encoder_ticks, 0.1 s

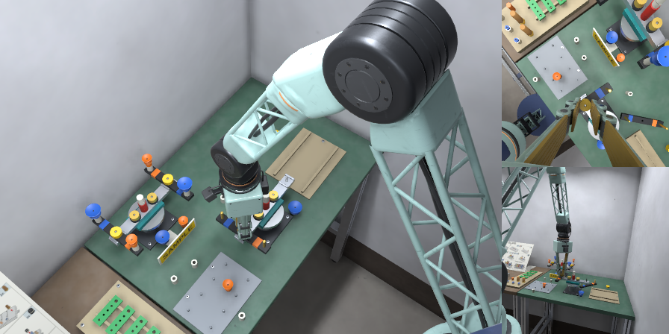R joints 2 29 126 0 26 131, 625 -17 136, 0 0 -100, 74 -68 0, 27. Torso joints 150. Base. Camera 240 432 1312, 34 -43 -84, -80 -60 -1
2067,2372,3477,2052,2342,3535,27,150,0,0,2048

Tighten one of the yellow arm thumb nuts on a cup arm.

2068,2373,3473,2053,2350,3765,21,151,0,0,2048
